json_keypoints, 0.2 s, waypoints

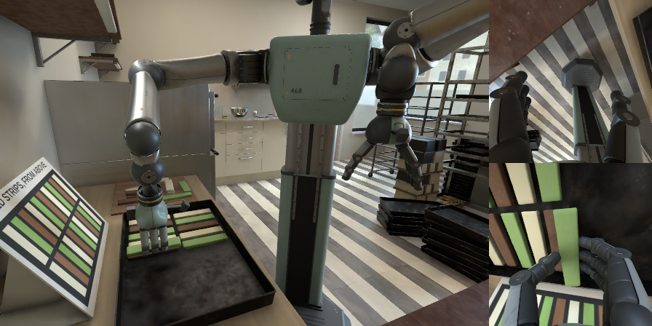R 477 -387 59, -16 -13 -98, 77 61 -21, 28, tips 0 -25 144, 23 21 146, 0 21 146, -23 21 146. L 361 175 276, 0 0 -100, 0 -100 0, 126, tips 0 76 145, 23 -74 147, 0 -74 147, -23 -74 147. Base. Camera 1014 14 472, -93 -25 -27, -27 96 2
{"right": {"points": [496.4, -371.8, 176.4, 458.4, -401.5, 63.9, 495.3, -372.2, 54.0], "thumb": [0.0, -24.7, 144.4], "index": [23.0, 21.0, 146.4], "middle": [0.0, 21.1, 146.3], "ring": [-23.0, 21.4, 146.2]}, "left": {"points": [361.3, 174.3, 395.7, 361.0, 101.5, 275.6, 361.0, 247.6, 275.9], "thumb": [0.0, 75.7, 144.9], "index": [23.0, -74.0, 146.6], "middle": [0.0, -74.0, 146.6], "ring": [-23.0, -74.0, 146.6]}, "base": [0.0, 0.0, 0.000]}

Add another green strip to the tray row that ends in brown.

{"right": {"points": [505.9, -361.7, 162.2, 473.8, -388.0, 48.4, 499.2, -367.8, 41.4], "thumb": [0.0, -20.7, 143.5], "index": [23.0, 19.1, 145.9], "middle": [0.0, 19.3, 145.9], "ring": [-23.0, 19.8, 145.5]}, "left": {"points": [361.0, 174.1, 395.8, 360.6, 101.3, 275.6, 360.7, 247.4, 275.9]}, "base": [0.1, 0.1, 0.000]}
